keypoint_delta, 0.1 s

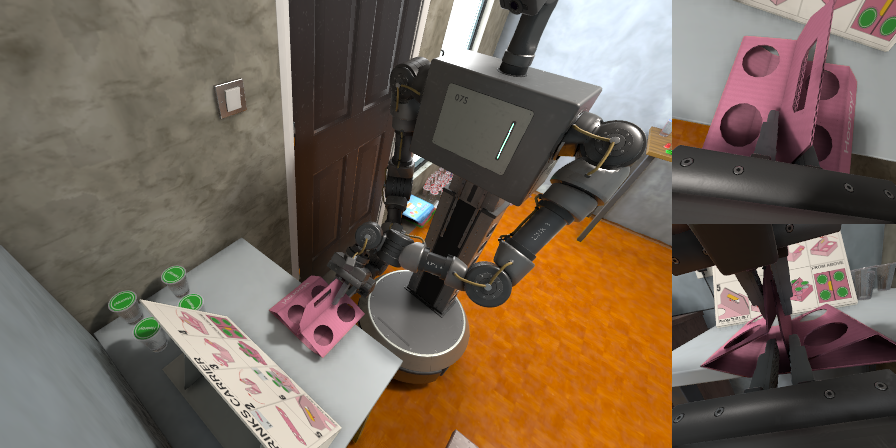R 54 799 524, -64 -7 -77, -77 -5 64, 14. L 35 756 496, -44 77 -47, -77 -5 63, 15. Base. Camera 1581, 4 69 73, 100 -6 0

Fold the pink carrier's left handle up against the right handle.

R503500501500500501500500500 L500501498502498497495498503 B500500500
